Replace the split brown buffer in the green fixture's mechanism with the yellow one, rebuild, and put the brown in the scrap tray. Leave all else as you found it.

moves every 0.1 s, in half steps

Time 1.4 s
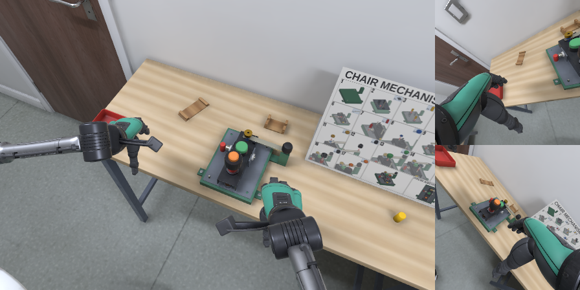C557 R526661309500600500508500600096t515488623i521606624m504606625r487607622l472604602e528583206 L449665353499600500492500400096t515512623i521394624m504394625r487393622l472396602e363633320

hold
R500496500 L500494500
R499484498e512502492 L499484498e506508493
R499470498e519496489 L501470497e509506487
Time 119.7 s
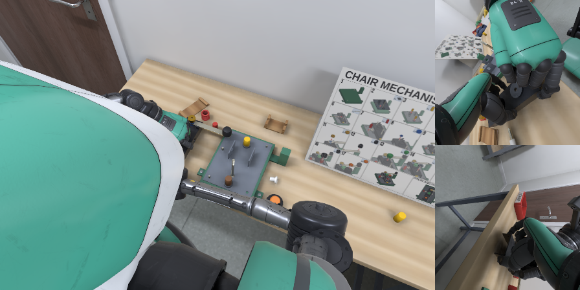C557 R462704364525579556408501540033t514514624i514580625m506545563r490543556l478542551e542635291 L468702382509597522409499541032t515483624i514418625m506455563r490457556l478459551e377625342

R501502497 L499496498
R502506499 L499500498
R502510499 L499504498
R500510500 L499506498
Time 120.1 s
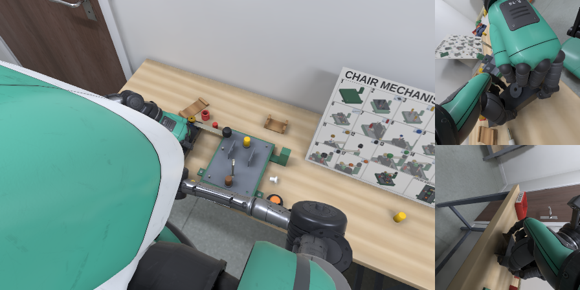C557 R462705364525579556408501540033t514514624i514580625m506545563r490543556l478542551e542635291 L468703382509597522409499541032t515483624i514418625m506455563r490457556l478459551e378625342

R499510498 L499506498
R499508498 L499506498
R500498500 L499494498
hold
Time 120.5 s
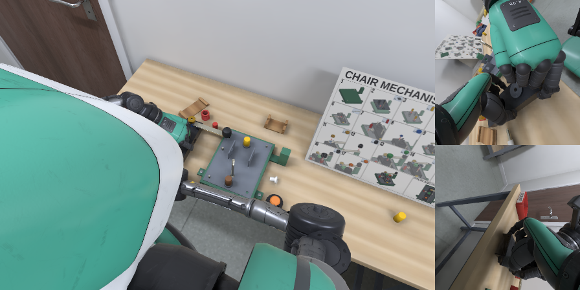C557 R462706364525579556408501540033t514514624i514580625m506545563r490543556l478542551e542636291 L468703382510597523409500541032t515484624i514418625m506455563r490457556l478459551e378626341

hold
R502500499
hold
hold
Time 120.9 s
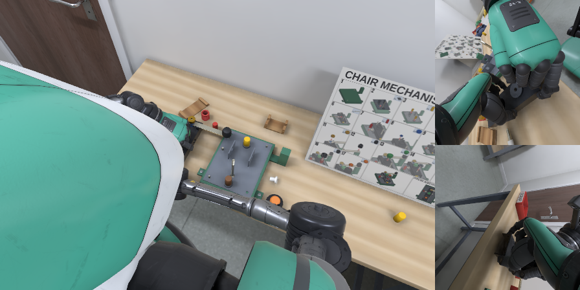C557 R462706364525579556408501540033t514514624i514580625m506545563r490543556l478542551e542636291 L468703382510597523409499541032t515484624i514418625m506455563r490457556l478459551e378626341

R500502500 L500496500
R500504500t504532492i504466491 L500504500t502468492i504534492
Rt501511499i501488499 Lt500489498i501512499
Rt501500500i500501500 Lt500501500i500499500
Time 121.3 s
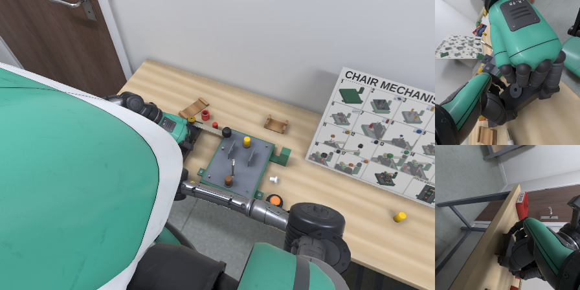C557 R462706364525579556408501540035t513513624i514580625m506545563r490543556l478542551e542636291 L468704382510597523409500541034t515485624i514417625m506455563r490457555l478459551e378626341

Rt501499500i501501500 Lt500501500i500499500
Rt501499500i501502500 Lt500501500i500498500
Rt501498500i501501500 Lt500501500i500498500
R500500500t500494500i500505500m500500502r500499501l500499501 Lt500505500i500495500m500501502r500501502l500501501
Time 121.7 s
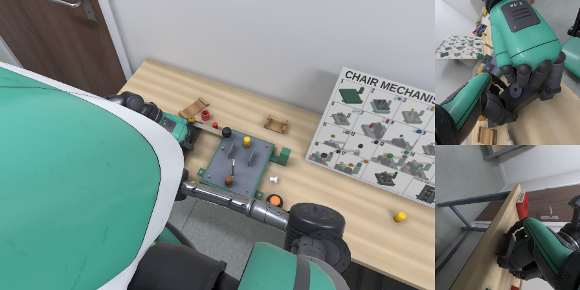C557 R462707364525579556408501540039t514511624i515584625m506545563r490543556l478542551e542636290 L468704382510597523409500541038t515487624i514414625m506455563r490457556l478459551e378626341

Rt501490500i500511500m500499506r500499502 Lt501514499i501490500m500501505
Rt501487500i500515500m500500506r500498506l501498505 Lt501516500i501486500m500500506r500501506l500501504
Rt501491500i501509500m500500506r500499504l501499503 Lt501510500i501491500m500500506r500503508
Rt500496500i500501500m500500505r500499507l500499503 Lt500503500i501498500m500500506r500502510l501501506
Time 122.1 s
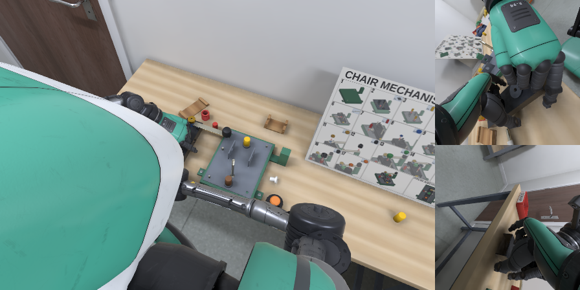C557 R462707364525579556408501540059t515497624i515598625m506544570r490541561l479540555e542636290 L468704382510597522409500541059t515503624i515401625m506455570r490460562l478460555e378626341

Rm500499504l500499504 Li500503500m500501505r500501510
Rt500501500i500498500 Li500503500l501501504
Rm500500502r500500502l501500503 Li500502500r500498506
Rm500500501 Lm500500501r500499505
hold
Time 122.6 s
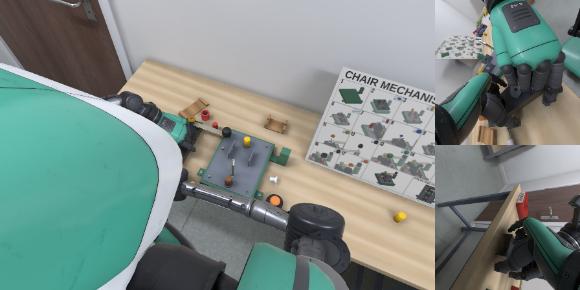C557 R462706364525579556408501540056t515498624i515595625m506543574r490541566l479539559e541636290 L468703382510597523409500541056t515502624i515405626m506456574r490461569l479461559e378626341

R499498498 L502504499r499499502
R496484491 L502490499
R494468481 L502472499r499498501
R497450469 L501446502r500499498
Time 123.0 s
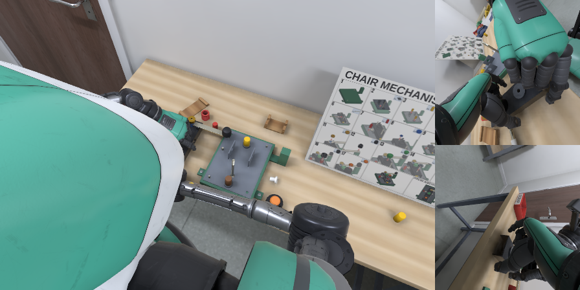C557 R461702361525579556408500540056t515498624i515595625m506543574r490541566l479539559e543636290 L468700382510597522409500541056t515502624i515405626m506456574r489459570l479461560e377625342

R505438456 L500432500r500499497
R531432451 L499438498r500500498
R559434450t500502500i500497500e575466471 L502454495500500500500t500496500i500502500r500501497
R579442452t500508500i500491500e585458460 L510472483504500498500t500490500i500508500
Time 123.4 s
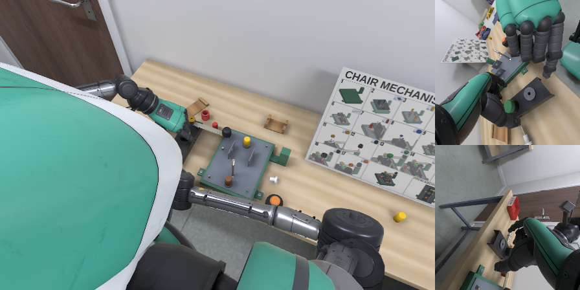C557 R469688351525579556408500540054t515500624i515593625m506543574r490541566l479539559e554631286 L468688381510597523409500541053t515500624i515406626m506456574r490460567l479461559e374620342

R591452453500502500500t500512500i500488500e588454446 L520486465507500497500t500487500i500511500
R606468453498502501500t500511500i500488500e588450426 L530494439513500494500t500487500i500511500
R617480453497504503500t500511500i500488500e585444410 L540492419518500492500t500488500i500511500
R622490455497504503500t500510500i500495500e576440401 L550492406520500491500t500491500i500511500
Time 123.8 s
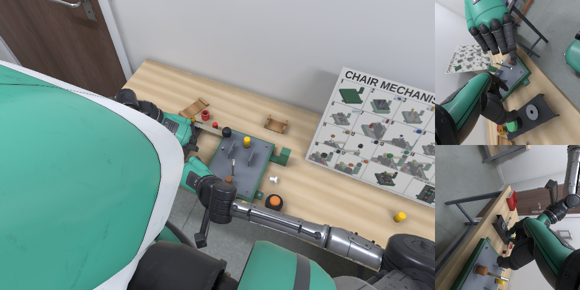C557 R491682341524580555409499542032t515514625i515577625m506543574r490541566l479539559e572621271 L475686368514593533409499541030t515484624i515421626m506456574r490460566l479461559e371620340

R623494456497504503500t500508500i500495500e565436395 L557492402520500491500t500492499i500509499m500500499r500500499l500500499
R626496459497504503500t500502500i500494500e551432392 L567494409518500492500t500502500i500502500m499500500r501500500l501500500
R626496459497504503500t501514497i502480496m500500498r500500498l500500499e538426393 L576498420513500494500t500499500i500501500m499500500l500500501
R627498461497504503500t500502500i500499500m500501500r500499500l500500501 L583504435t501488498i502515497m500500499r500499499l500500499
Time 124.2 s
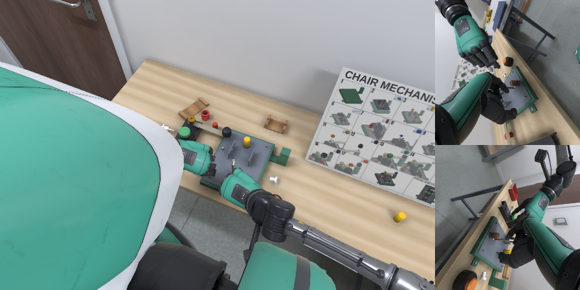C557 R517681332523582553410497544014t515525623i516564624m506543573r490541565l479539559e583607248 L490685350518589543408499540024t515481624i515426625m506456574r491460566l479461560e376629336

R624498465497504503500m500500501l500500501 L582506448t500499500i500501500m501500500r499500500l500499500
R614500471496504502500r500500501 L563506465t500492499i500507499r500500499l500500499
R600502480496506502500 L543504479t499506501i498492501m500500501r500500501l500500501
R590502486496508502500t500499500 L525502487i499495501
